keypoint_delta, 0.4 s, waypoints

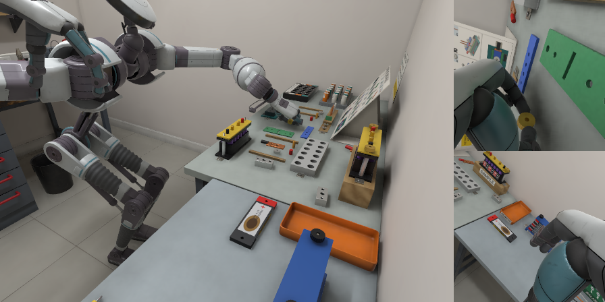R -300 135 498, 1 100 0, 98 -1 -19, 119, tips 21 -14 152, 30 130 154, 6 130 155. L 320 482 1158, 40 74 54, -81 0 59, 8, tips 24 -36 133, 26 -76 135, 9 -54 83. Base. Camera 1296, 1 49 87, 100 -2 0

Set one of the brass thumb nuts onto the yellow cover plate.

R500500500t500500500i500500500 L515480524475539445460539454t500494498i501507497m500500497 B500500500
